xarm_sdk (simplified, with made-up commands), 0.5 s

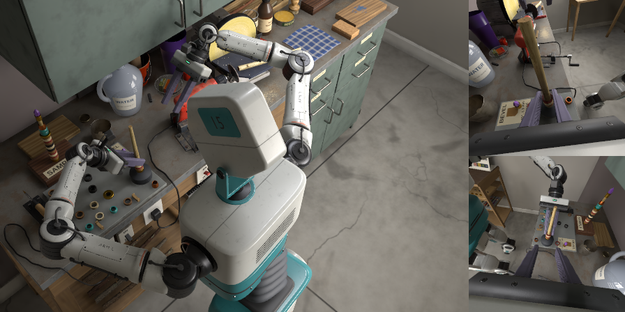R 489 -194 257, 6 66 -75, 100 -8 0, 44. L 511 -37 108, -7 -71 -70, -100 9 0, 27. Base. Camera -377 598 1436, 38 -50 -78, -78 -63 2
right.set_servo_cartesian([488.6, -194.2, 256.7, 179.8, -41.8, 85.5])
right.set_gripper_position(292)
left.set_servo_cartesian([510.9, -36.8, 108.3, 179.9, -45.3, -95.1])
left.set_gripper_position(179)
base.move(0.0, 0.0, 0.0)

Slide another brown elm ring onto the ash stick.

right.set_servo_cartesian([488.5, -194.3, 256.6, 179.9, -41.8, 85.5])
left.set_servo_cartesian([511.5, -28.2, 107.1, 180.0, -45.1, -95.2])
left.set_gripper_position(246)
